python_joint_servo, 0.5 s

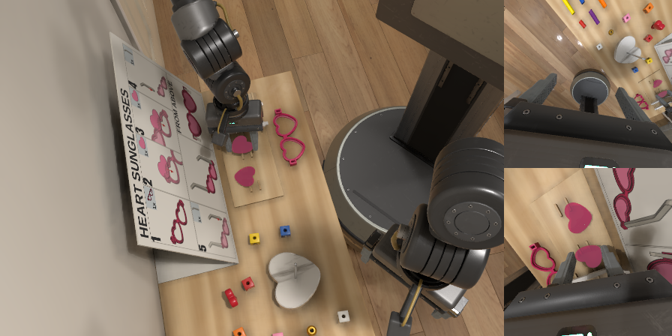R joints 100 44 -122 120 -54 -9 121, 457 -263 816, 10 15 -98, 66 -75 -5, 47. L joints 119 18 -106 91 -84 27 160, 545 157 1048, 0 0 -100, 0 -100 0, 110. Torso joints 679. Base. Camera 744 122 1762, -25 -32 -91, -66 75 -8
right.servo_j([1.750, 0.767, -2.137, 2.100, -0.946, -0.151, 2.107])
right.gripper.move(0.047)
left.servo_j([2.071, 0.317, -1.843, 1.586, -1.461, 0.473, 2.800])
left.gripper.move(0.110)
torso.move(0.679)
base.move(0.000, 0.000, 0.000)

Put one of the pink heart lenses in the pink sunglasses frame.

right.servo_j([1.829, 0.666, -2.148, 2.164, -0.997, -0.099, 1.412])
right.gripper.move(0.044)
left.servo_j([2.071, 0.318, -1.843, 1.587, -1.460, 0.472, 2.801])
torso.move(0.680)
base.move(0.000, 0.000, -0.001)
